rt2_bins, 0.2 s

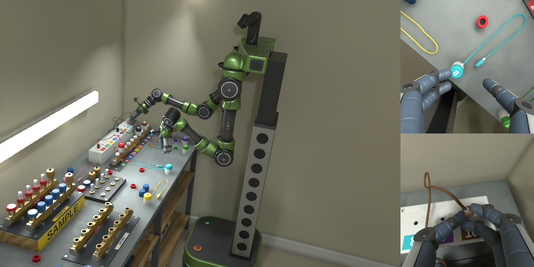R 771 -211 105, 67 -8 -74, -8 -100 4, 0, tips 0 -9 144, 12 12 146, -12 -4 139. L 400 203 143, 0 0 -100, 64 -77 0, 49, tips 0 34 145, 12 -32 146, -12 -33 146. Base. Camera -161 2007 1119, 18 -89 -41, -96 -24 10

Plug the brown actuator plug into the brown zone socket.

0 128 128 128 128 128 128 255 128 133 124 128 124 124 128 126 127 128 128 128 128 128 128 155 128 128 128 128 128 128 128 128 128 128 128 128
